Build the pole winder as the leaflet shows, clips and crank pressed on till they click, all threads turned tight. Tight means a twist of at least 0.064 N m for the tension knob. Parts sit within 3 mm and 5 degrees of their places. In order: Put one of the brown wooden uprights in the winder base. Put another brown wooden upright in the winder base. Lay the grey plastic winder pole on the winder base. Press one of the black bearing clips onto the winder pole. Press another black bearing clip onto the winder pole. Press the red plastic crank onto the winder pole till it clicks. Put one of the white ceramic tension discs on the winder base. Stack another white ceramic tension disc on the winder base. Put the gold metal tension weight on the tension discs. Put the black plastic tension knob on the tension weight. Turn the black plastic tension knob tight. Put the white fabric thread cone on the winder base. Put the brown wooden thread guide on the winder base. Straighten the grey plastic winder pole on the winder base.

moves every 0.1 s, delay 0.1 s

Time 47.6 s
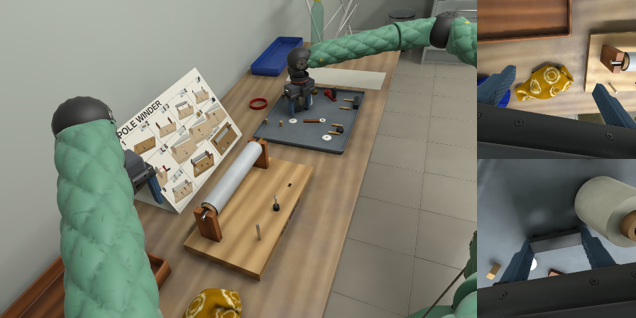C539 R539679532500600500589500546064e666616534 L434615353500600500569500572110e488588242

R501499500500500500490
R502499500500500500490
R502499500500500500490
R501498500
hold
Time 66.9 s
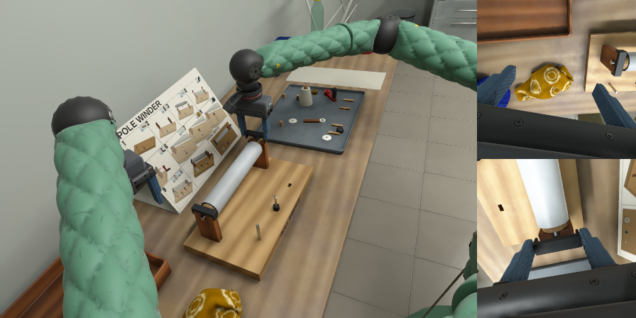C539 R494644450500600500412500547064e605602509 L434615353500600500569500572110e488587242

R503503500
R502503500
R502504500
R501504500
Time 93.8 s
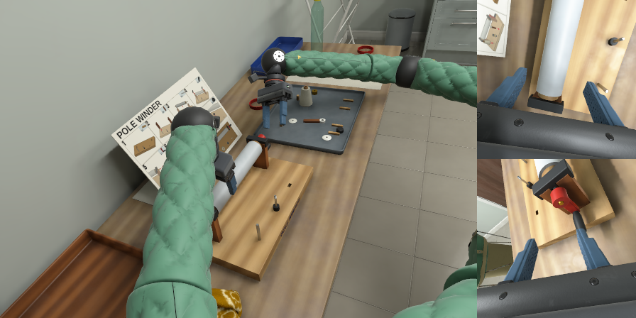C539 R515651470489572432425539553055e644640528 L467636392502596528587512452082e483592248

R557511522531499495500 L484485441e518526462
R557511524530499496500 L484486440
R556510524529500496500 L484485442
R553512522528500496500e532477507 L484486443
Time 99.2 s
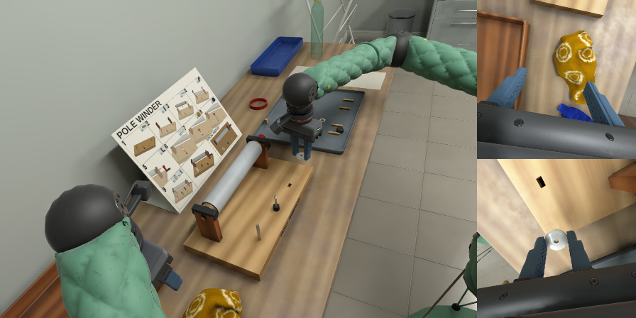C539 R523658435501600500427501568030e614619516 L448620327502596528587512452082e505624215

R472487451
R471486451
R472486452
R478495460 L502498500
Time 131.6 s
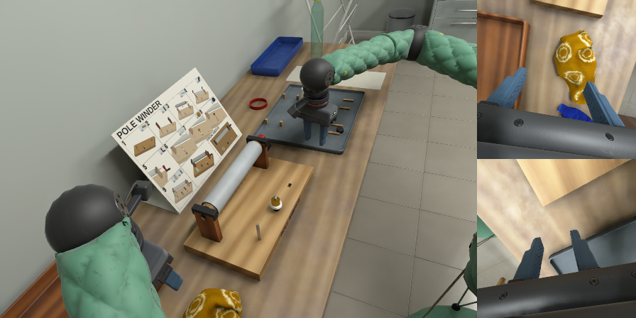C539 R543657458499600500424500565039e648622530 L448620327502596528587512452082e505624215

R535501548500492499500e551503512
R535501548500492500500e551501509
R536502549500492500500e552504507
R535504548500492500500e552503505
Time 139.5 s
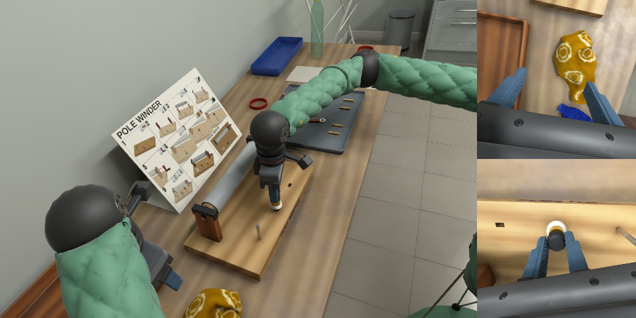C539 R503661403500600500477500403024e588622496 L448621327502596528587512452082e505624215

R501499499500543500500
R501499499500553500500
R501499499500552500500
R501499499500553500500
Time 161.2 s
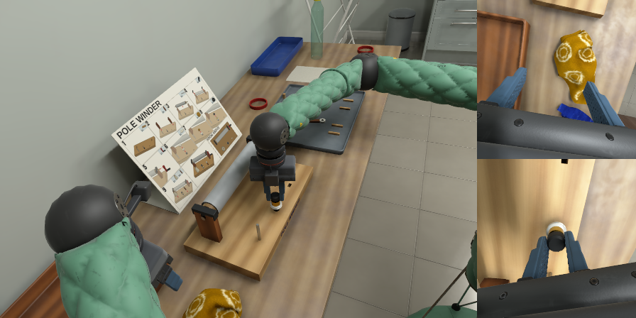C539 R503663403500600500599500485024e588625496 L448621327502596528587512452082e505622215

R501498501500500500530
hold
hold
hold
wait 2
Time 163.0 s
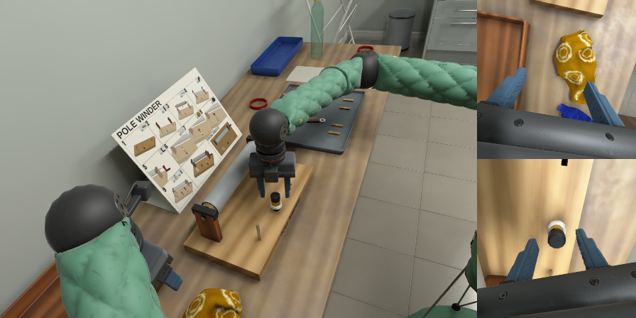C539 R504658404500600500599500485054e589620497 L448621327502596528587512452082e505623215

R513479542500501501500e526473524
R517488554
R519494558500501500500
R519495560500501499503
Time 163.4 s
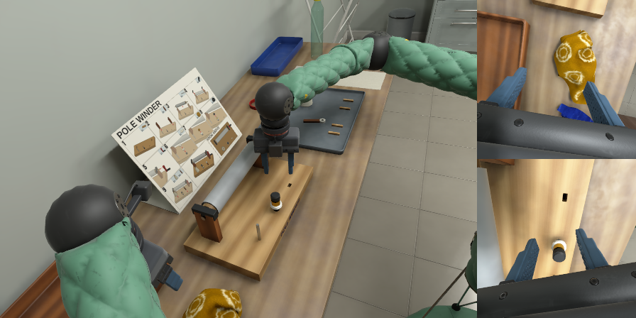C539 R510651423499600500599501484054e605613510 L448620327502596528587512452082e505623215

R519494560500501500500
R519494559500501500500
R519494559
R519494560500501500500
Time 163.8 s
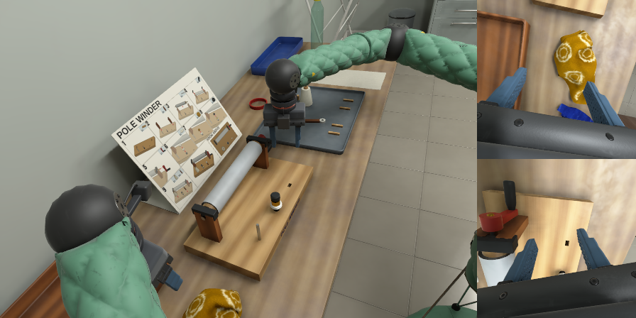C539 R518649449500600500599500483057e623613521 L448621327502596528587512452082e505623215

R518494560500502500500
R518495560
R519495559501501500500
R519494560501501500500
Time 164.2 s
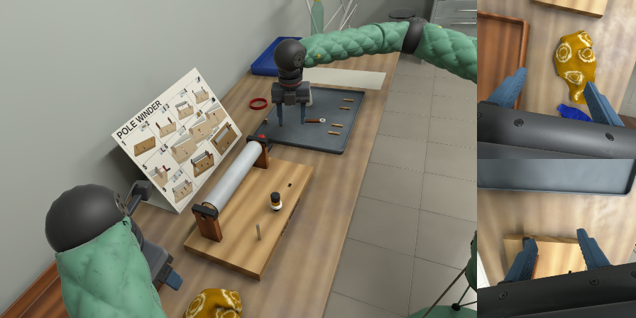C539 R524648471500600499598500481057e637614527 L448620327502596528587512452082e505623215

R519494560
R519495560500501500500
R519494561
R519494560501501500500
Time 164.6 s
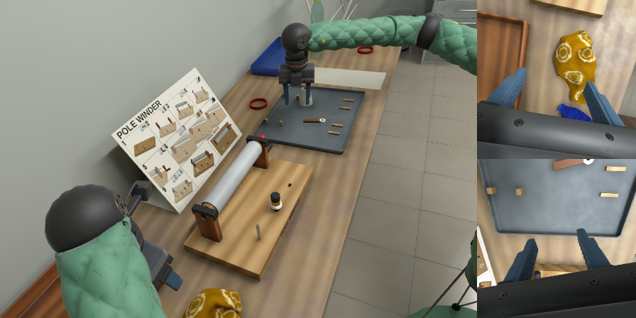C539 R533646500500600499598500480057e656614532 L448621327502596528587512452082e505623214

R519494560501501500500e521496504
R519494559500501500500
R519494560500502500500
R518497557501501500503
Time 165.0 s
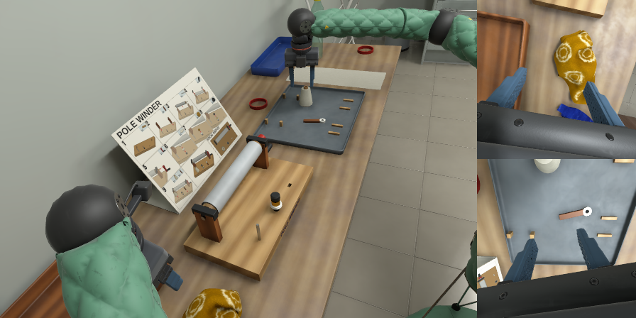C539 R541643526500600499598500478057e667613534 L448621327502596528587512452082e505624215

R516507551501501500500
R513517539
R507521521
R503518508
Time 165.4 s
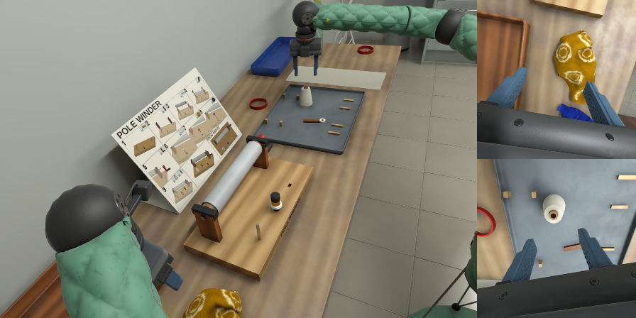C539 R547648546500600499597500477060e672616535 L448620327502596528587512452082e505624215

R501510501
hold
R502499499
hold
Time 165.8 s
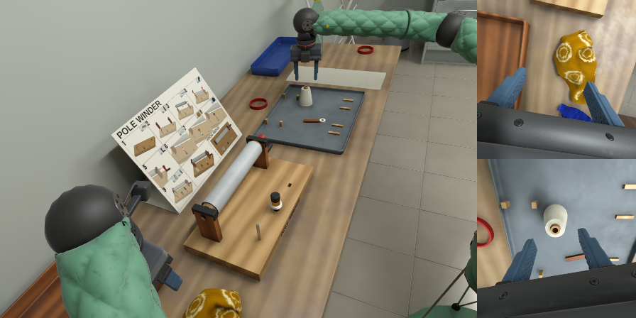C539 R548652547500600500597500477060e672617535 L448621327502596528587512452082e505624215

hold
hold
R501505500
R500512501
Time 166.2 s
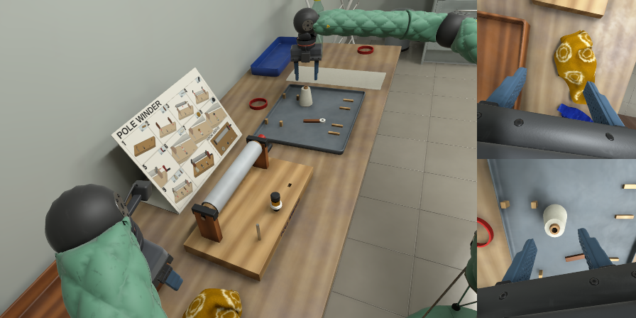C539 R548653547500600500597500477060e673617535 L448621327502596528587512452082e505624215

R500519501
R500521501
R501518501
R502515500
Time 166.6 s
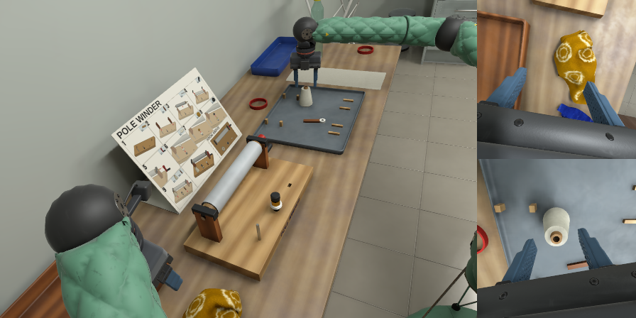C539 R547662547500600500597500477060e673621535 L448621327502596528587512452082e505624215

R502512500
R501511500
R501510500
R501507500
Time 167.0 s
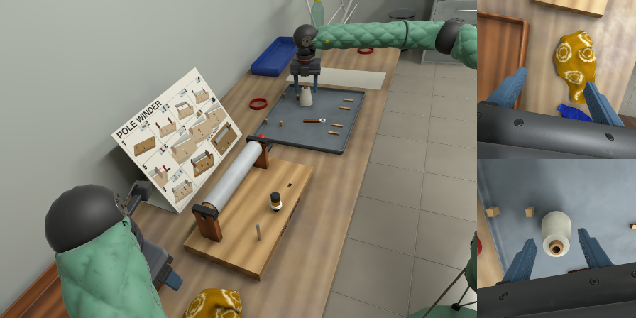C539 R547667547500600500597500477060e673623535 L448621327502596528587512452082e505624215

R502504500
hold
hold
R501498500500500501460
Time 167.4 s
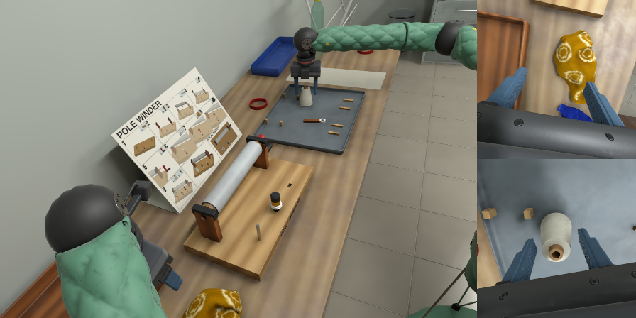C539 R547668547500600500597500477060e673624535 L448621327502596528587512452082e505624215

R501498500500500501460
R501499500500500500460
R501499500500500500462
hold
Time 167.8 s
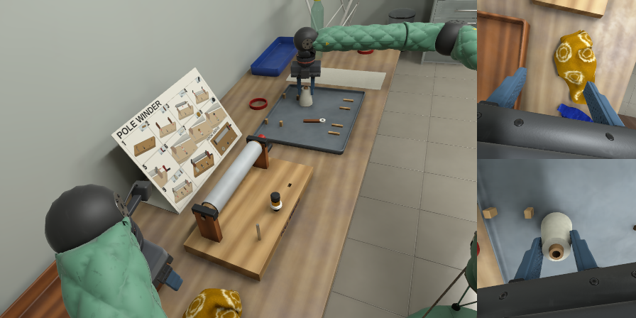C539 R547668547500600500597500477038e673624535 L448621327502596528587512452082e505624215

hold
R502491500
R501483499
R499476492
R496474482500499500500
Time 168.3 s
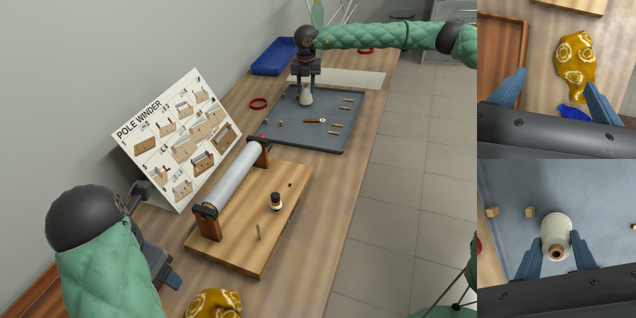C539 R547664547499600500597501477038e673622535 L448621327502596528587512452082e505624215

R491476468
R486480457500498500500
R484483449500497500500e474494497
R483483444499497500500e473493496
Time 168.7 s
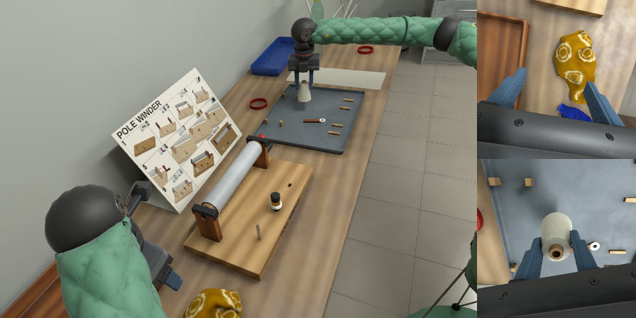C539 R542655532499600500598501479038e666619534 L448621327502596528587512452082e505624215

R484484444499498500500e470494495 Le497494502
R483484443500498500500e468496494
R484487445500497500500e466496492 Le497499504
R483487444499497500500
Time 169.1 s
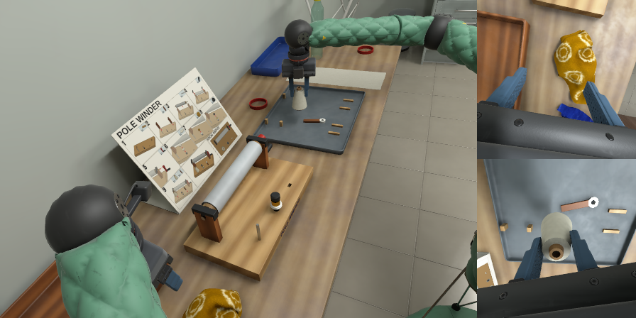C539 R534649507499600501599501483038e655615532 L448620327502596528587512452082e505623215

R483489444499498500500
R483488443500497500500
R483491443500497500500
R483492443500497500500
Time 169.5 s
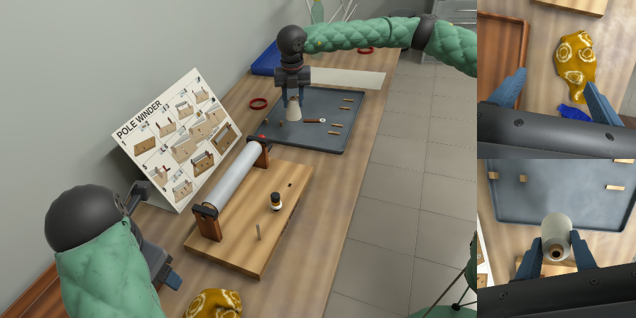C539 R525645483500600500599500487038e639613528 L448621327502596528587512452082e505624215

R483493443
R483494442499498501500
R483495443499497501500
R483494444500497500500
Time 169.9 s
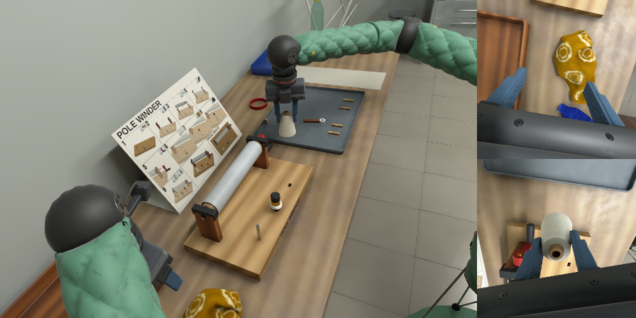C539 R517643459500600500600500490038e622611520 L448621327502596528587512452082e505623215

R483494442500497500500
R483494443
R483494443500498501500
R483494443500497501500
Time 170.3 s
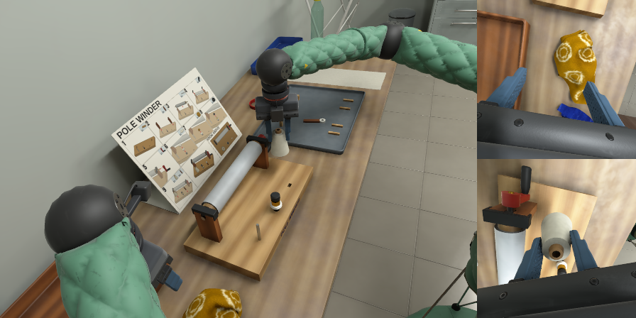C539 R510641437500600500600500494038e609609512 L448621327502596528587512452082e505623215

R484494444499497500500
R484494443499497500500
R483494444500497501500
R483494444500498501500
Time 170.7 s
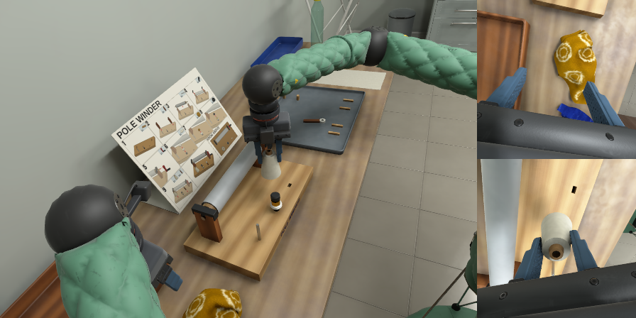C539 R500639409500600500600500498038e587606494 L448621327502596528587512452082e505623215

R483494443500498500500
R485496448500498500500
R488503457500498501500
R492510469499498501500
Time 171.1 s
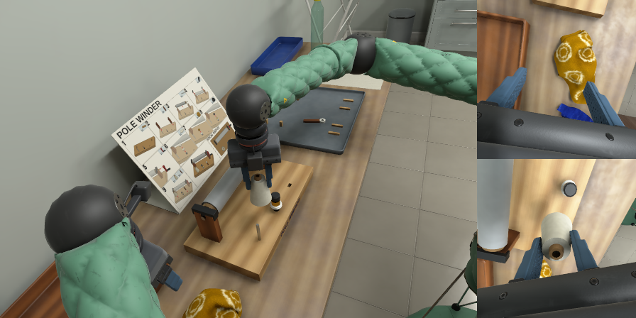C539 R493638388500600500600500501038e576603481 L448621327502596528587512452082e505623215

R496514483
R500514494
R501508499
R501501500
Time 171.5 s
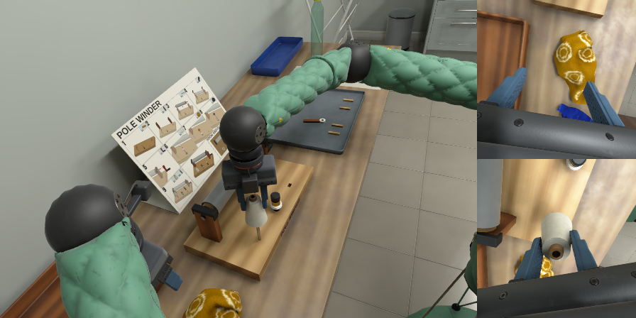C539 R490644380500600500600500503038e572606475 L448621327502596528587512452082e505623215

hold
hold
R502499500
R502500501
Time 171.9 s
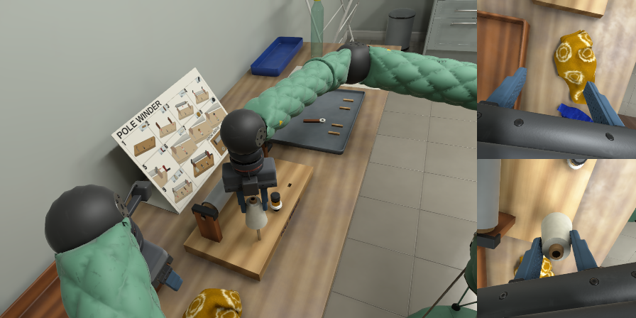C539 R490644379500600500600500503038e572606475 L448621327502596528587512453082e505623215

R502502501
R502503500501500501500
R501504500
R501504500500500500500
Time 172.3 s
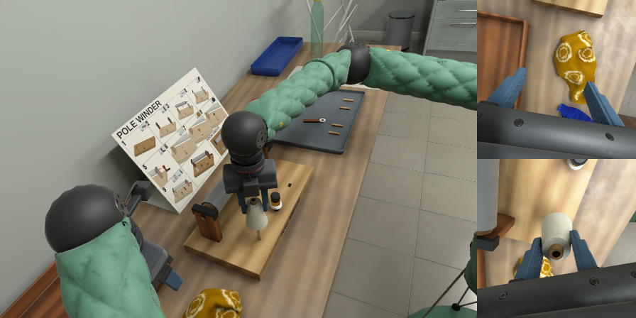C539 R490646379499600500600501503038e572607475 L448621327502596528587512452082e505623215

R502504500
R501505501
R501504500
R501503500
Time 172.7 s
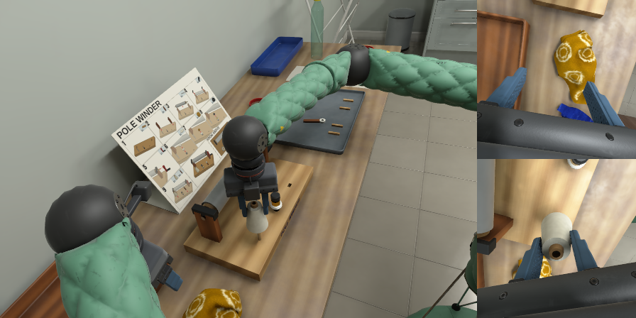C539 R490648379500600500600500503038e572609476 L448621327502596528587512452082e505623215

R501504500
R501504501
R502504501
R501504501
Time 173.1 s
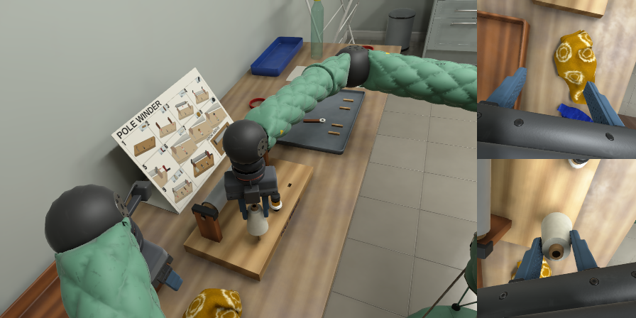C539 R490651379500600500600500503038e572610476 L448621327502596528587512452082e505623215

R501504500
R501504500
R501504500
R501504501
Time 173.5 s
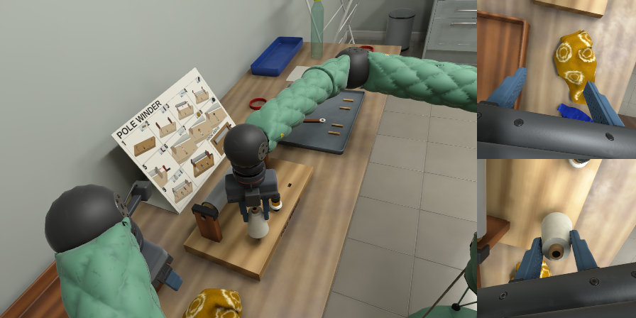C539 R490653379499600500600501503038e572611476 L448621327502596528587512452082e505623215

R501504501
R501504501
R501504501
R501504501
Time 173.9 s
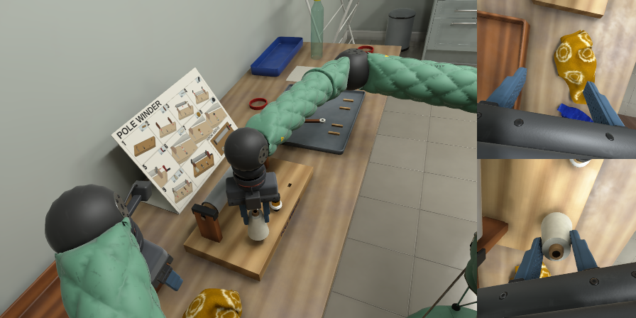C539 R490655379499600500600501503038e572612476 L448620327502596528587512452082e505623215

R501504501
R501504501
R501504501
R501504501
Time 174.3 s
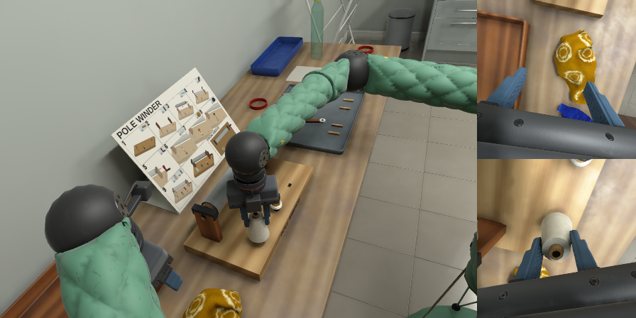C539 R490658379499600500600501503038e572613476 L448621327502596528587512452082e505623215

R501504501
R501504501
R501503501
R501502501
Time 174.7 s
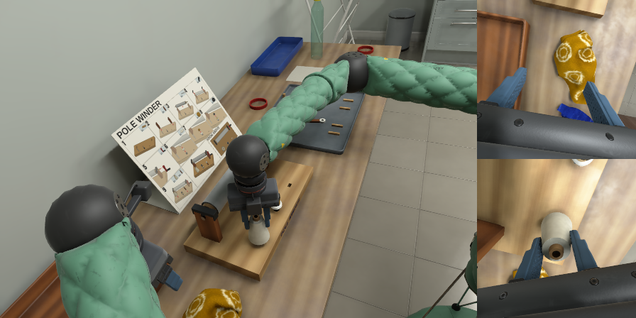C539 R490660379499600500600501503038e572614476 L448621327502596528587512452082e505623215

R501502501
R501502501
R501502501
hold
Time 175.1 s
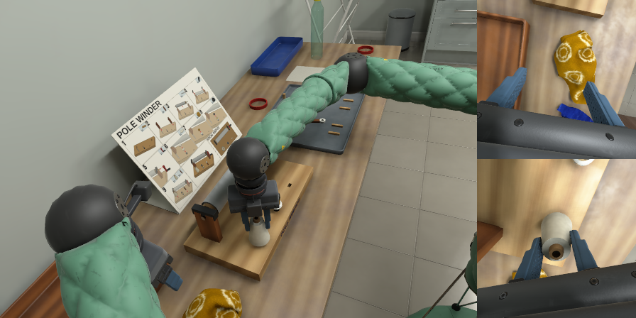C539 R490661379499600500600501503038e572615476 L448621327502596528587512452082e505623215

R501498500
hold
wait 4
R501498501500500500529
hold
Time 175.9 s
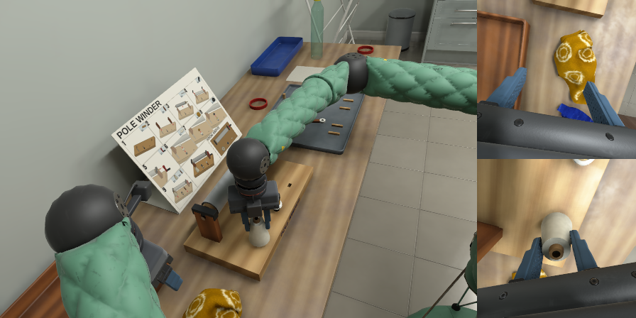C539 R490661379500600500600500503038e572615476 L448621327502596528587512452082e505623215

hold
hold
hold
R502499499500500501500
hold
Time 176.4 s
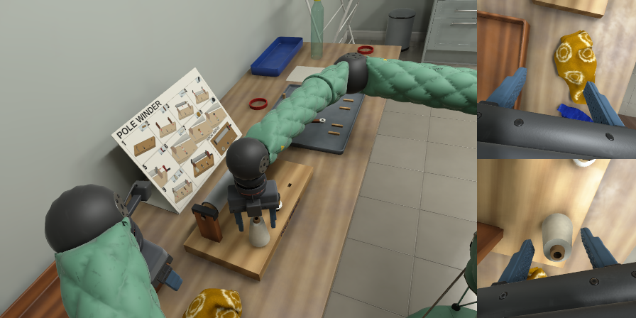C539 R490661380499600500600501503067e572615476 L448621327502596528587512452082e505623215

hold
hold
R501490500
R502481501
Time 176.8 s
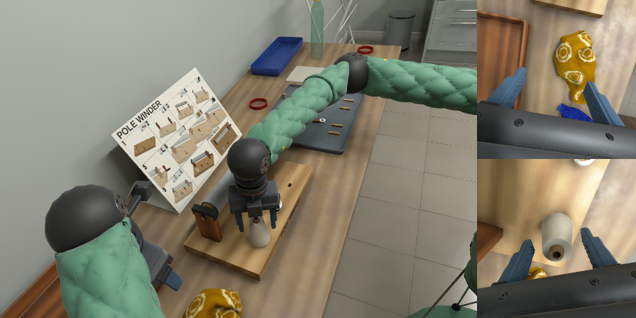C539 R490661379499600500600501503067e572615476 L448621327502596528587512452082e505623215

R503471503500499500500
R506465508501498501496
R513472523502494503500
R520486539503489504494
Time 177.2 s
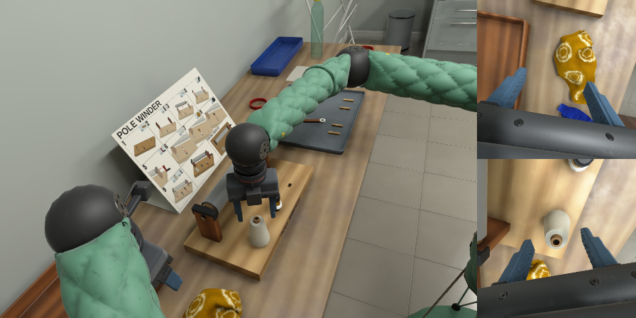C539 R492649382498600501600502505063e575607480 L448621327502596528587512452082e505623215

R524497551503486505500
R526501554503485506496
R527503554503485506500
R527503553504485506496
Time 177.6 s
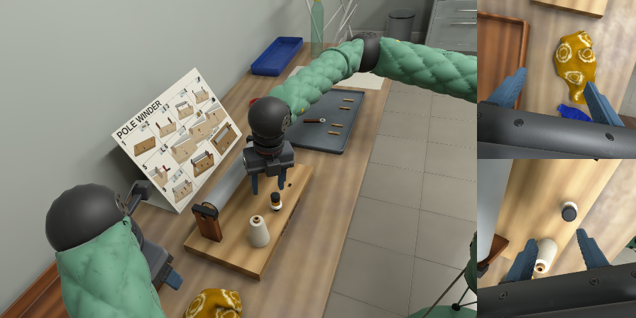C539 R502649403489599504596510526056e592608499 L448620328502596528587512452082e505623215

R526504552504485506500
R527504553504485506496
R527504554504485505500
R527503555505485505497
